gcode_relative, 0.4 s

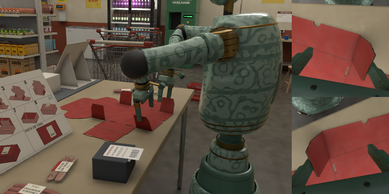R 347 -71 79, 2 25 -97, 11 96 25, 110. L 372 133 79, -4 -24 -97, 10 96 -25, 110. Base. Camera -21 1215 502, 33 -90 -29, -94 -35 2

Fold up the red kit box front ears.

T1 G91 G1 X2.1 Y15.7 Z4.6
T2 G91 G1 X-1.9 Y-15.6 Z3.5 A0.0 B0.0 C0.0 S109.8
